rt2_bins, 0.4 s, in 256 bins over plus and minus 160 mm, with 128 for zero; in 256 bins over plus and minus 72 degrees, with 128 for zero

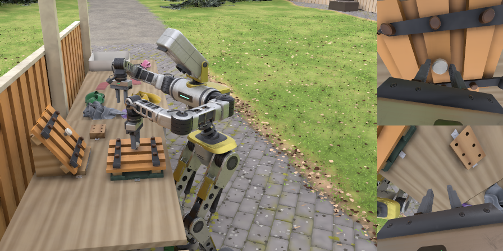R 289 -340 193, 0 0 -100, 52 -86 0, 34. L 405 1 90, 0 0 -100, 75 66 0, 45. Base. Camera 1167 1410 818, -56 -74 -37, -80 61 1

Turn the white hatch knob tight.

0 128 128 128 128 128 128 175 128 128 128 128 128 206 150 128 128 128
